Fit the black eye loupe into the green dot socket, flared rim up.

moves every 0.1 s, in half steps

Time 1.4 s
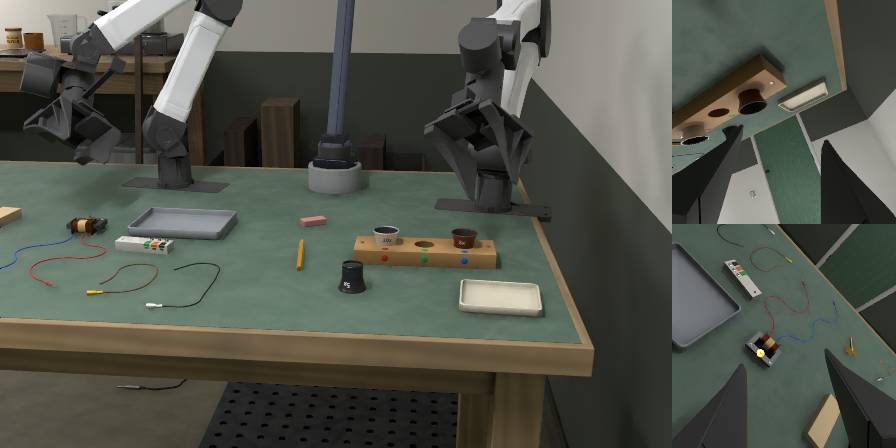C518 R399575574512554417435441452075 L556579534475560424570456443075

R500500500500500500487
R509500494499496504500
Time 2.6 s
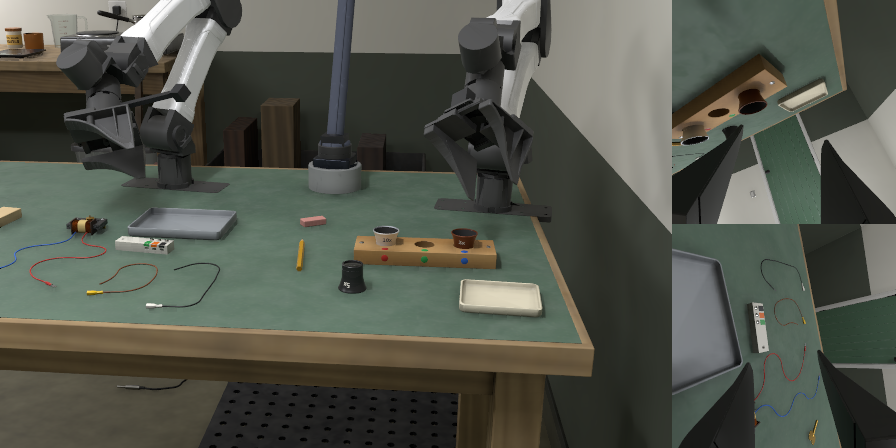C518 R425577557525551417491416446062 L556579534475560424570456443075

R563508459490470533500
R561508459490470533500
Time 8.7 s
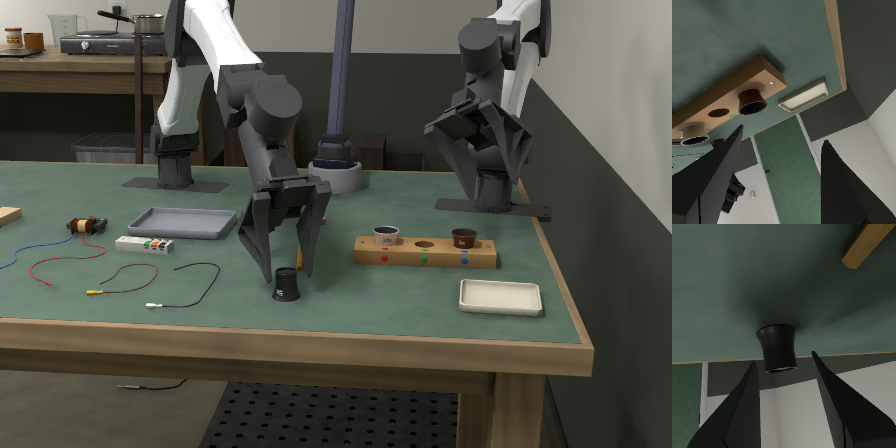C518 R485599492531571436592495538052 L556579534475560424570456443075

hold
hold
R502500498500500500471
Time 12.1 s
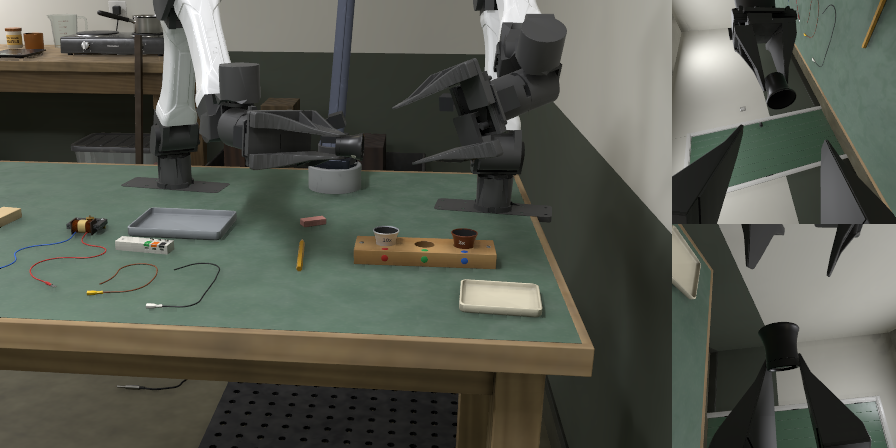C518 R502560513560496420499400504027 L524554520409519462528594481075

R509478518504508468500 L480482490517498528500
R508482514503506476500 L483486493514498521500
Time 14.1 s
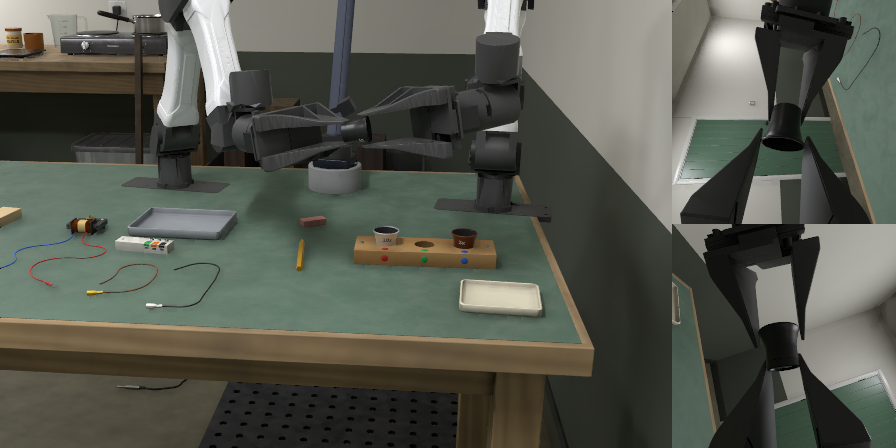C518 R503557516555488418482402502027 L511553522408508462513599490037

hold
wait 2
R498496500498500498519 L500500500500500500490
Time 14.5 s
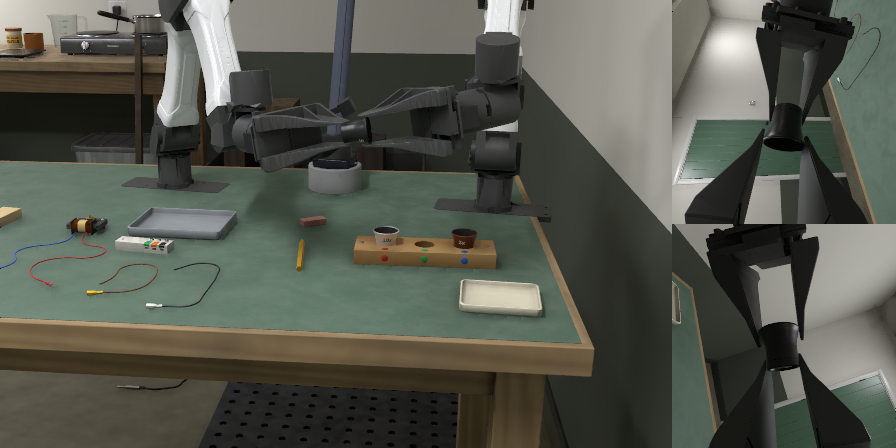C518 R503557516555488418482402502027 L511553522408508462513599490037

hold
hold
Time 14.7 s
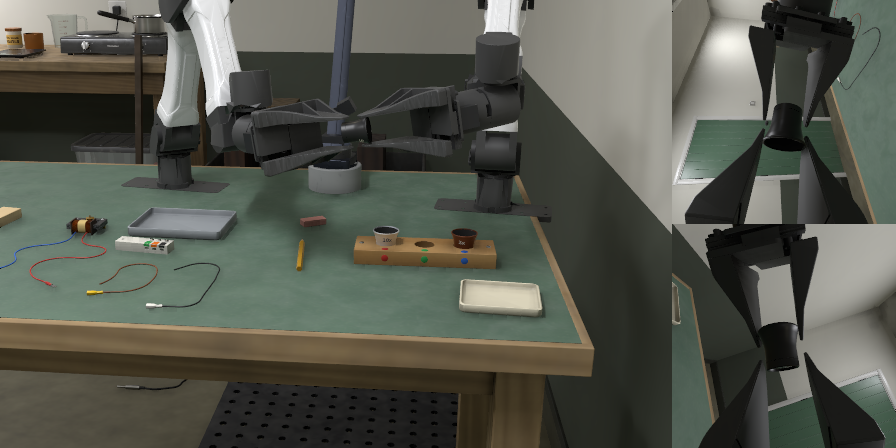C518 R503557516555488418481402502038 L511553522408508462513599490037

hold
R485502503500500502500 L511500498499500496500
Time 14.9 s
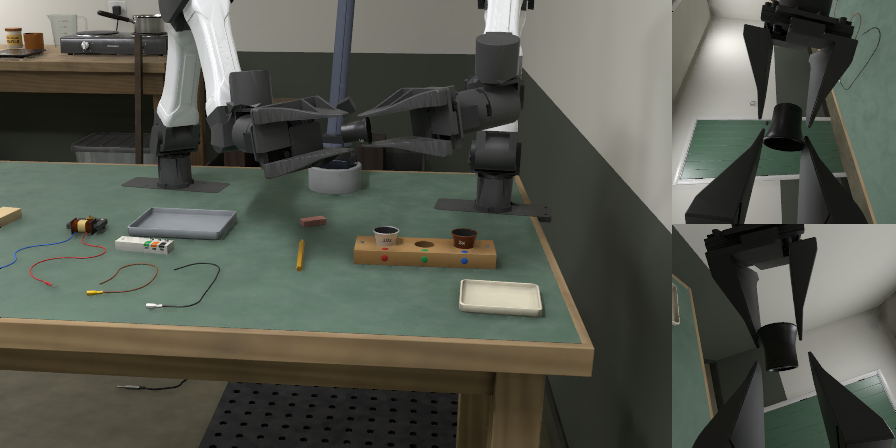C518 R503556516555487418481402502046 L511553522408508462513599490037

R456508508500498508500 L529500496493500484500
R436510516499496518500 L537506499489502475500
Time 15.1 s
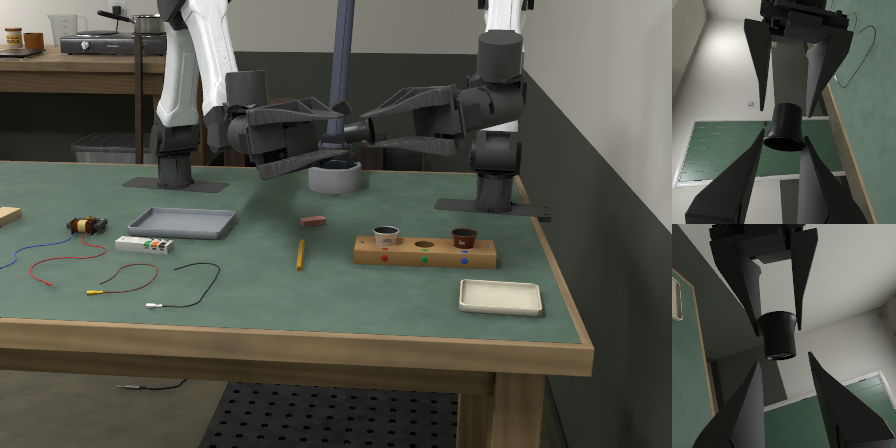C518 R500557517556489418483401502046 L513553521408511462517598489037

R428512523498494530500 L534514505484502468500
R435512528499494536500 L527524509482502466500
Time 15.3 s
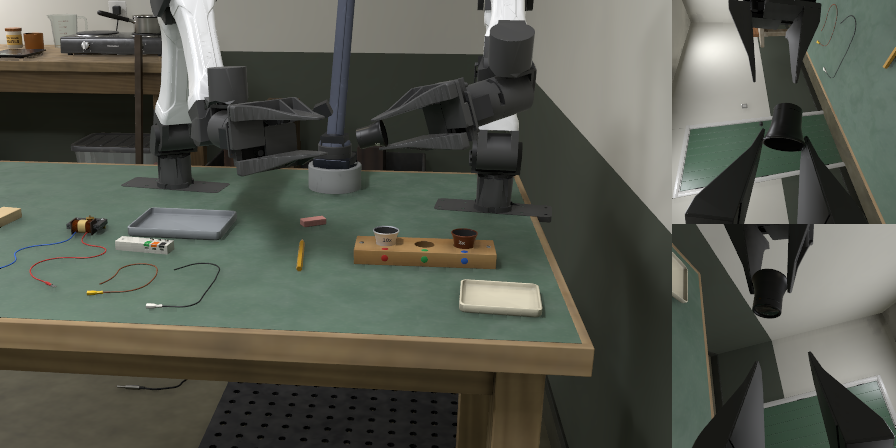C518 R493558519558493419492400503046 L517554521410519462526595484037

R444512528500492541500 L522528510481502464500
R452512527500492541500 L518530512479502461500
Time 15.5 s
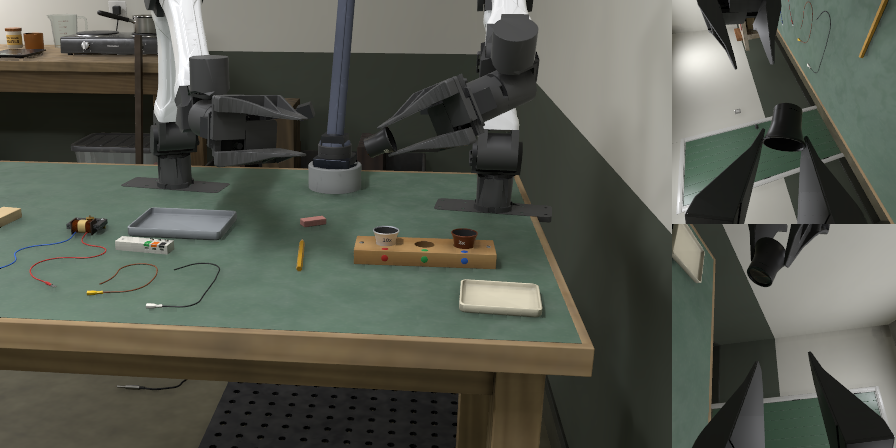C518 R489559521559499420502400503046 L518556522411524461534592479037

R456512528500492543500 L518528512479502461500
R458510528500492543500 L518530512481502462500
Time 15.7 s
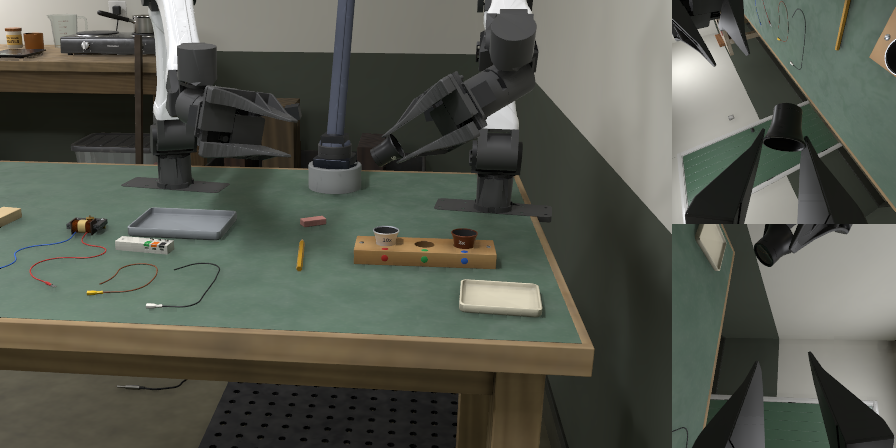C518 R484560524561509422519402503046 L520560523416535459548583471037

R457510530500492543500 L520530510481502462500
R455510530500492541500 L520530510481502462500
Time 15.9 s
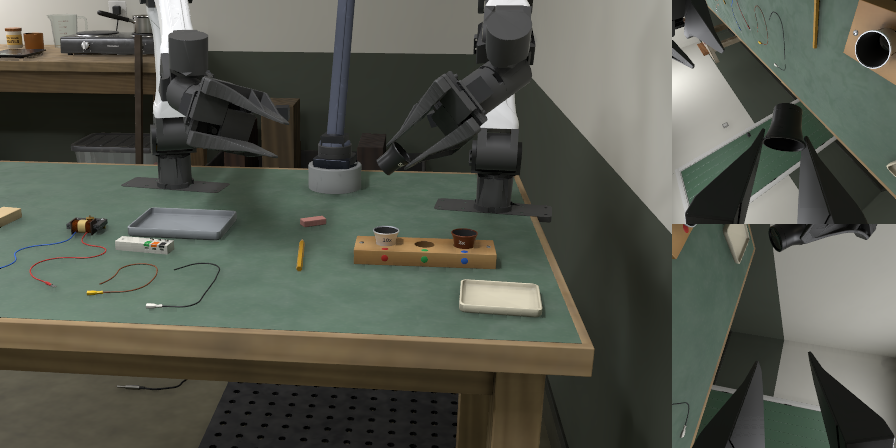C518 R480561526561518423532405503046 L522563524420542457557575466037

R456510528500492541500 L520530512479502461500
R458508528500492543500 L520530512481502462500
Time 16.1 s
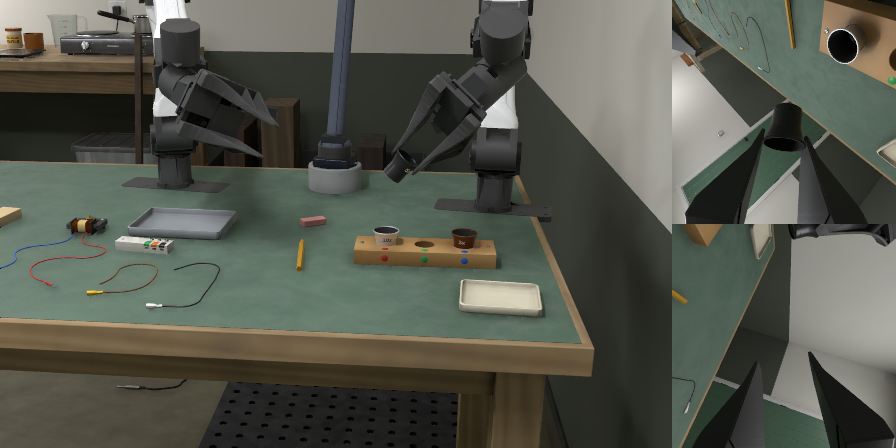C518 R476562529561524424541409504046 L524565525424547455564567462037

R456508528500492543500 L520530512481502462500
R456508528500492543500 L520532512481502462500
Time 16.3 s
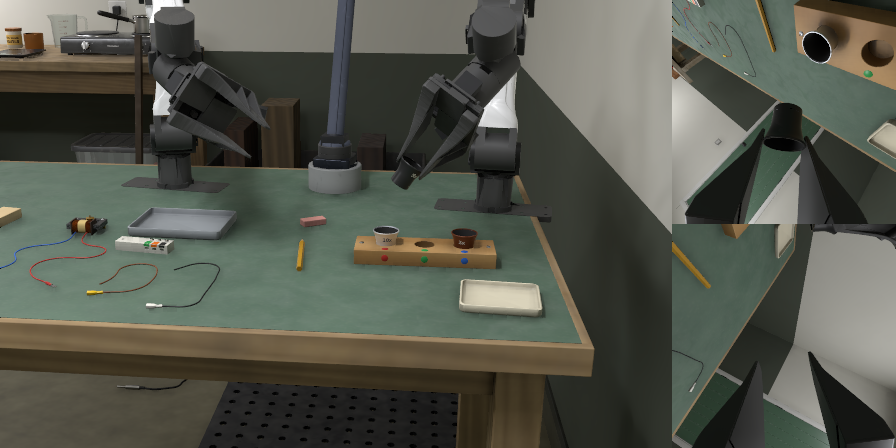C518 R471563532558535426557418505046 L526568526432554451573553457037

R456508528500492541500 L520530512479502461500
R456508528498492542500 L520532510479502461500
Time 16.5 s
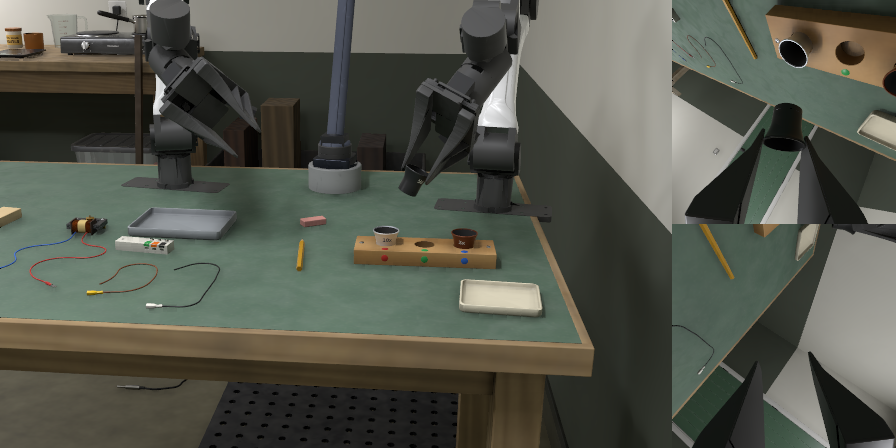C518 R467564534555543428567426507046 L528571527438559448578541453037

R454510528498492542500 L520534510481502462500
R454510528500492543500 L517542507483502464500
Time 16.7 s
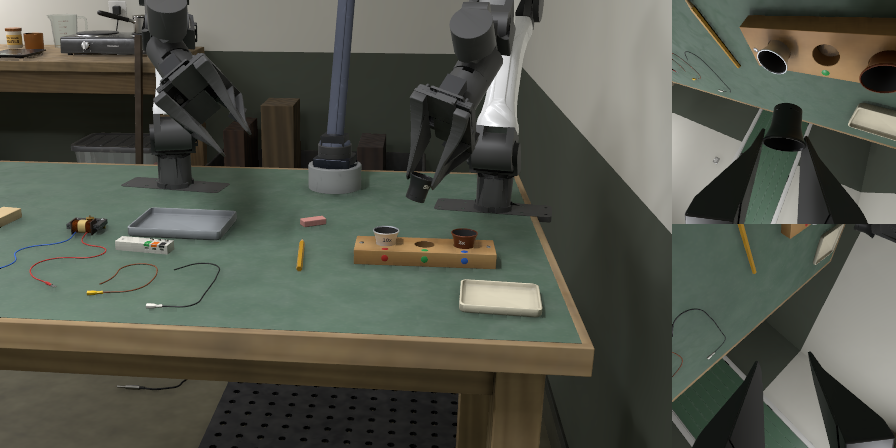C518 R463565537550549429576436509046 L530574528445562444582528451037

R454508528500492543500 L511550504484500468500
R454506528500494541500 L506548501488500477500
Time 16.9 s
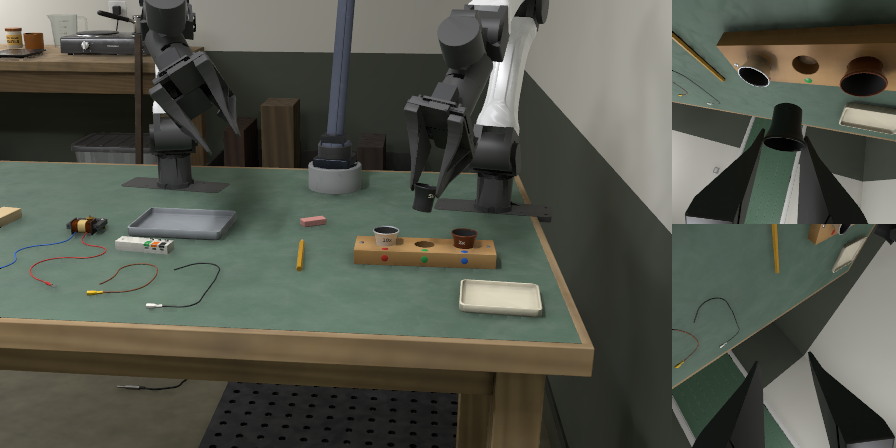C518 R459566540545556430584447511046 L531579528452565441585516449037

R454506528500494541500 L502540500491502484500
R463506523499494535500 L500528500494502491500
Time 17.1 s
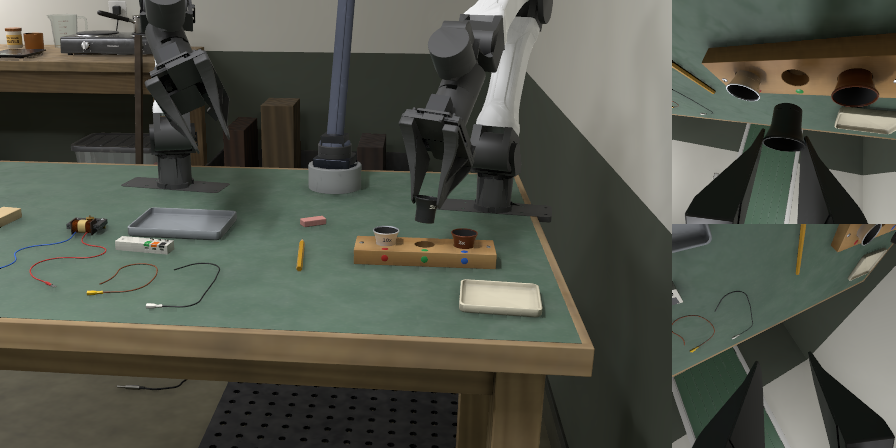C518 R455566542538562431590459513046 L531583529456566439585510449037

R477504514
L500504498
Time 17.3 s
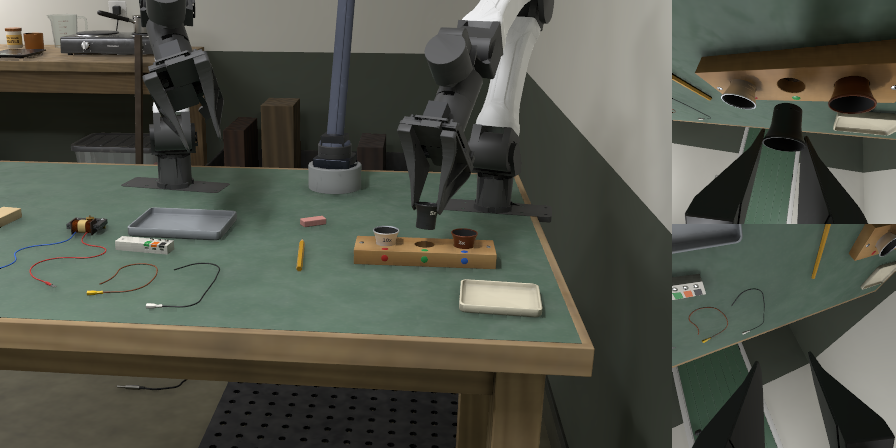C518 R452567544534565432593466515046 L531584529457566438585508449037

hold
hold
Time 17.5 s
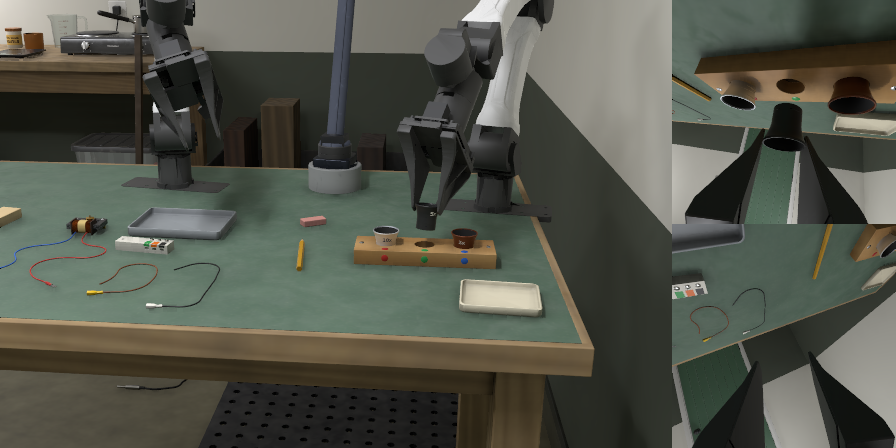C518 R452567544534565432593466515046 L531584529457566438585508449037

L498512500498500500500
L496522499496500501500
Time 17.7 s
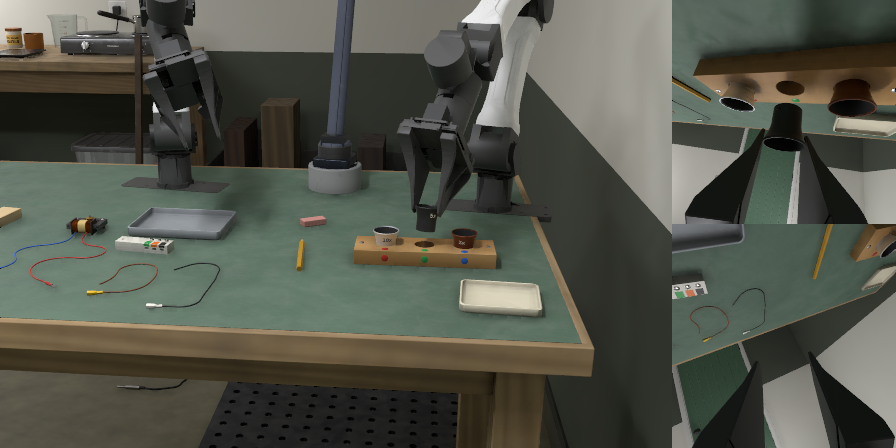C518 R452567544534565432593466515046 L531585529457566438585507448037

L496526499
L498524502
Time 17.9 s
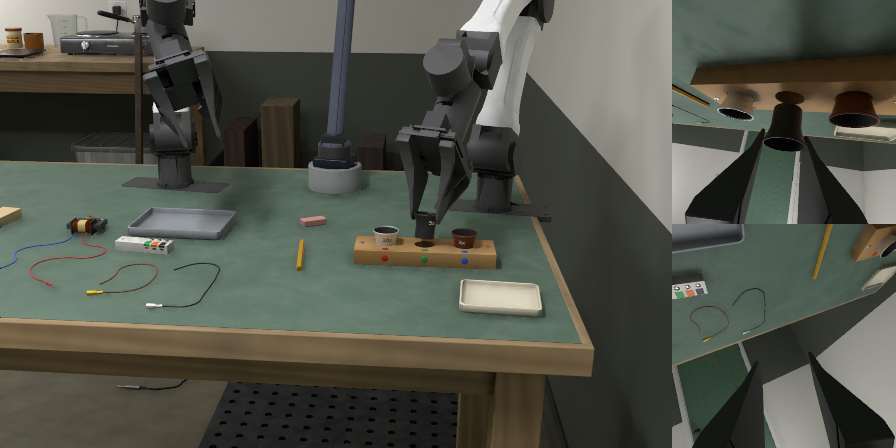C518 R452567544534565432593466515046 L531588529457565437585507448037

L503518505
L505514507
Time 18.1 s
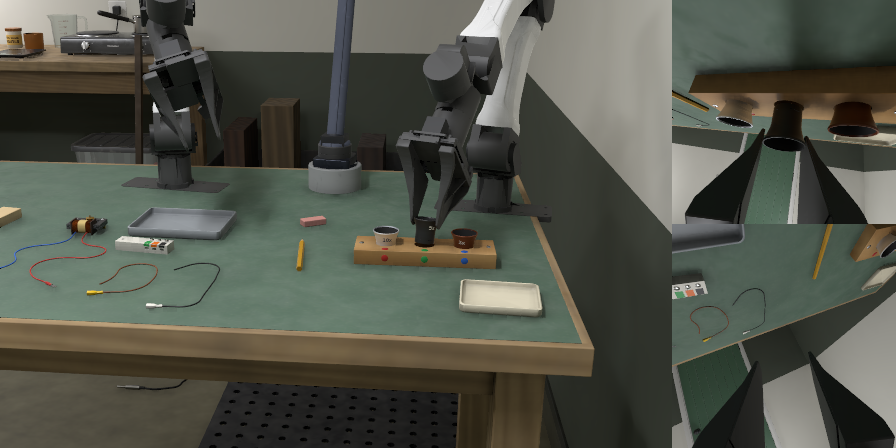C518 R452567544534565432593466515046 L531590529457565437585507448037

L504508509
L505506507500498500500
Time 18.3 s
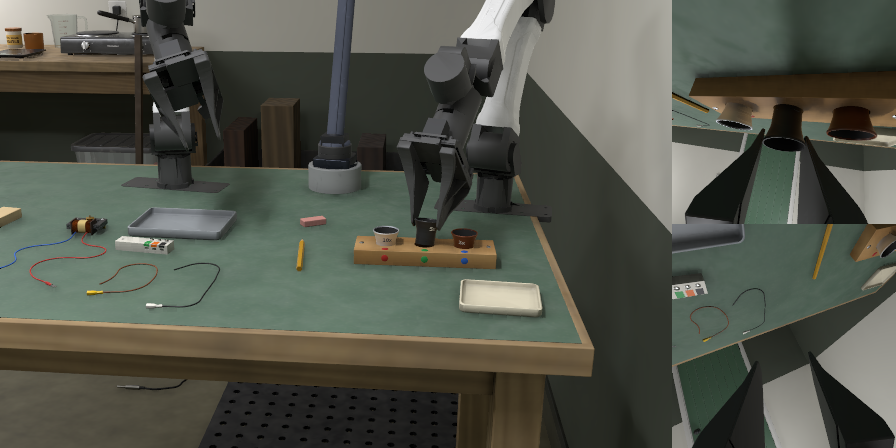C518 R452567544534565432593466515046 L531590530456564437585507448037

L503510505505498497500
L503516505509500494500
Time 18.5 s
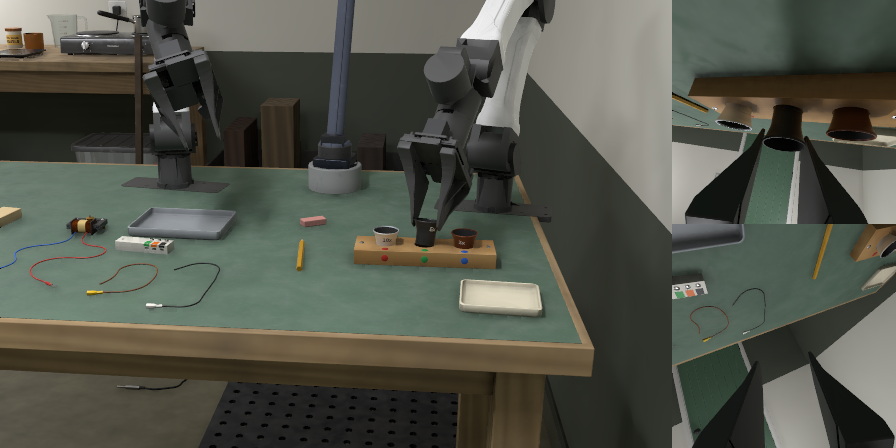C518 R452567544534565432593466515046 L531591530457564437586507449037

L503514505
hold
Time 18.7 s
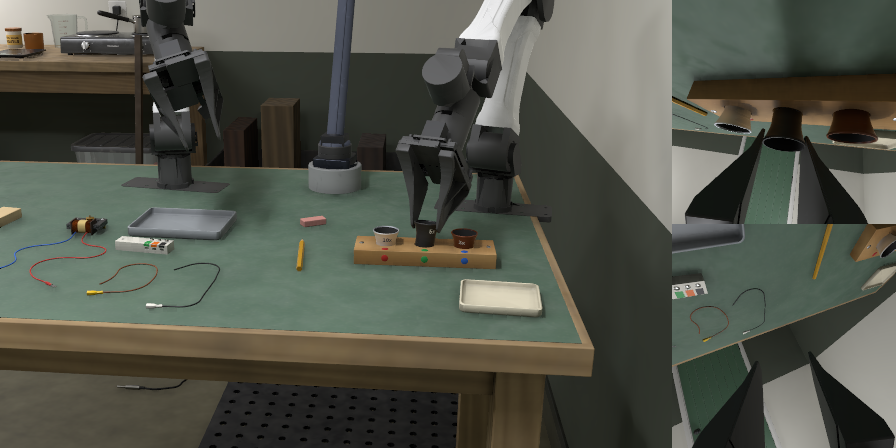C518 R452567544534565432593466515046 L531591530457566438585507449037

hold
hold
L503512505511500494500
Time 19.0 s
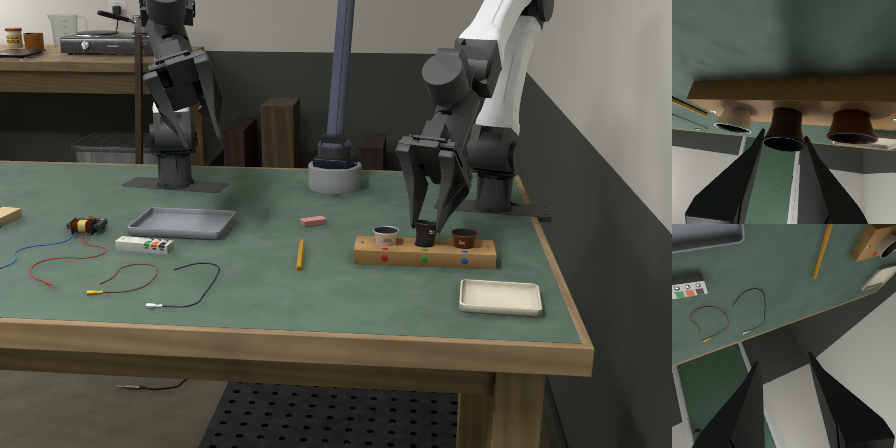C518 R452567544534565432593466515046 L531591530457566438586507449037

L501516504518500489500
L500518502521500488500
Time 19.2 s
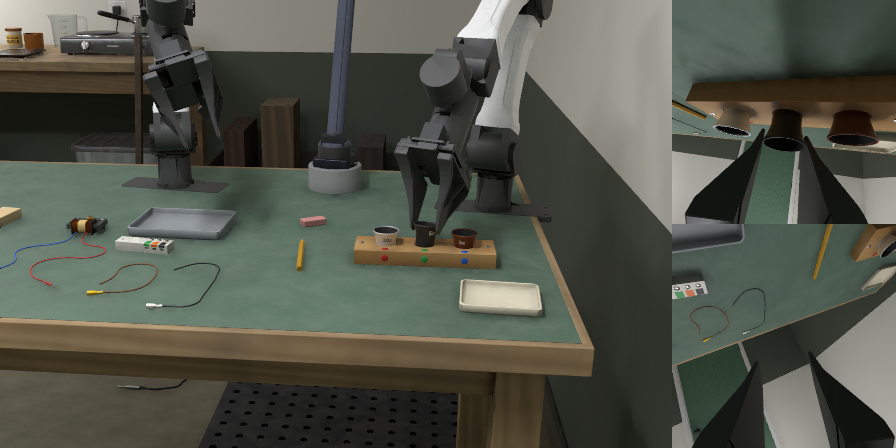C518 R452567544534565432593466515046 L531592529459569441586507449037

L502518500518500489500
L502516502514500491500
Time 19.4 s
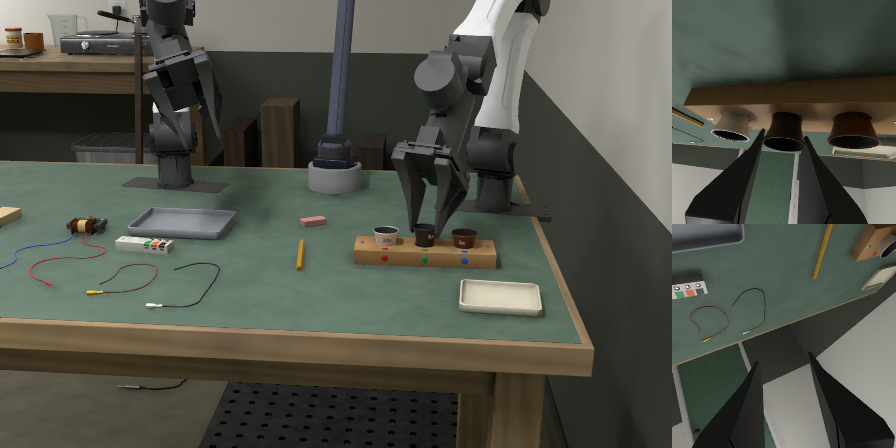C518 R452567544534565432593466515046 L531593529461573444586507449037

L500510502509500494500
L502506502
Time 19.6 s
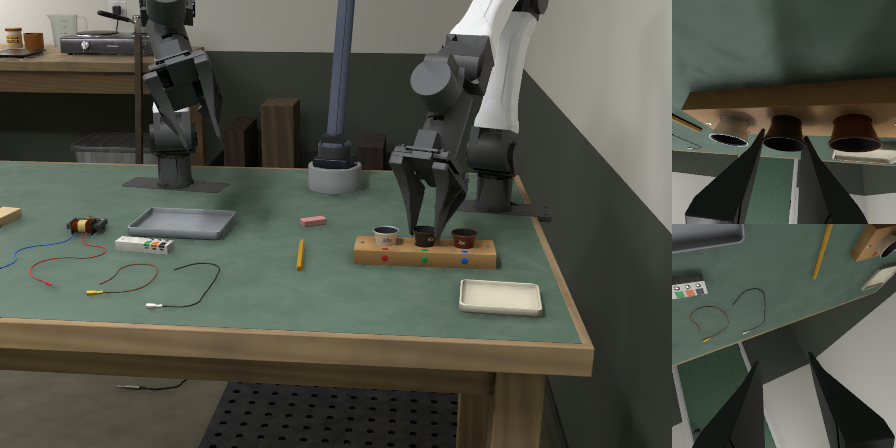C518 R452567544534565432593466515046 L531594529463575446586507450037

L502504502504500499500
hold
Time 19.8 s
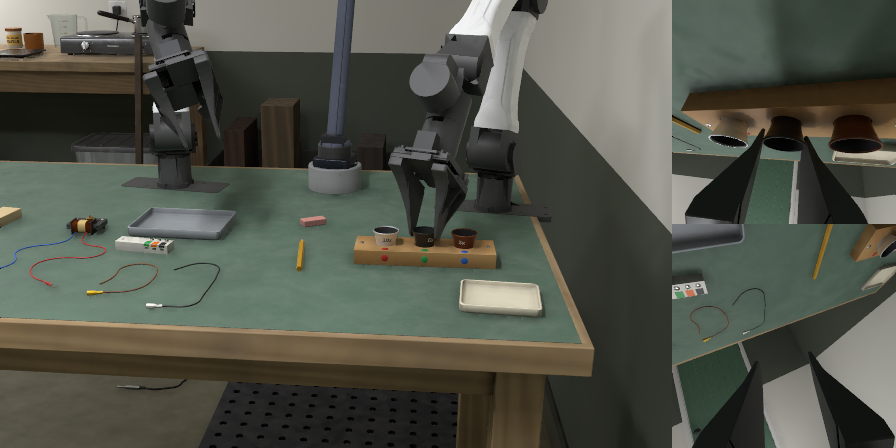C518 R452567544534565432593466515046 L531595529463576447586507450037

L501502504
L501502504502500498514
